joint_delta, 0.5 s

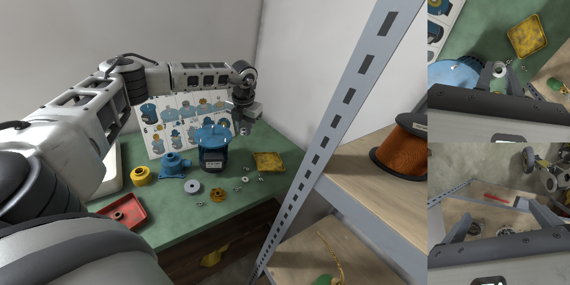R joints 46 135 -119 133 67 -24 2, 13 -457 46, 0 0 -100, 0 100 0, 110. L joints 92 47 -95 79 -94 76 30, 565 287 170, 21 -1 -98, -5 -100 0, 26. Torso joints 434. Base. Head 39 39. Camera 107 54 518, 60 49 -63, 63 -78 0

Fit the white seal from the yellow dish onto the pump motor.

R500499500500500499500500 L557688529632527579437474 B500500500
